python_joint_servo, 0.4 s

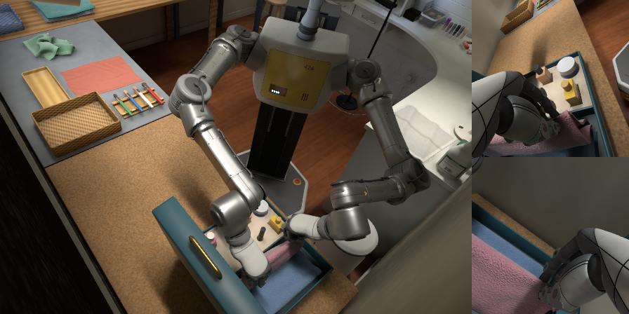R joints 93 29 -94 67 106 -35 -2, 801 32 121, 2 4 -100, 58 81 5, 2, tips 17 40 134, 25 60 134, 7 56 136, -11 47 60. L joints 61 42 -40 91 97 -90 -50, 652 139 120, 2 8 -100, 27 96 9, 2, tips 19 -52 133, 26 -70 135, 7 -71 134, -11 -46 60. Torso joints 642. Base. Camera 1165 -20 1016, -64 -9 -76, -26 96 11
right.servo_j([1.629, 0.508, -1.634, 1.165, 1.849, -0.608, -0.042])
right.gripper.move(0.002)
right.move_thumb(0.017, 0.040, 0.134)
right.move_index(0.025, 0.060, 0.134)
right.move_middle(0.007, 0.056, 0.136)
right.move_ring(-0.011, 0.047, 0.060)
left.servo_j([1.068, 0.728, -0.701, 1.582, 1.699, -1.576, -0.874])
left.gripper.move(0.002)
left.move_thumb(0.019, -0.052, 0.133)
left.move_index(0.026, -0.070, 0.135)
left.move_middle(0.007, -0.071, 0.134)
left.move_ring(-0.011, -0.046, 0.060)
torso.move(0.642)
base.move(0.000, 0.000, 0.000)

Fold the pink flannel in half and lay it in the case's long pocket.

right.servo_j([1.552, 0.414, -1.603, 1.033, 1.841, -0.499, -0.122])
right.gripper.move(0.000)
right.move_thumb(0.018, 0.052, 0.130)
right.move_index(0.025, 0.058, 0.133)
right.move_middle(0.006, 0.048, 0.132)
left.servo_j([1.087, 0.717, -0.796, 1.527, 1.572, -1.596, -0.917])
left.gripper.move(0.000)
left.move_thumb(0.019, -0.058, 0.131)
left.move_index(0.025, -0.064, 0.134)
left.move_middle(0.006, -0.070, 0.134)
torso.move(0.640)
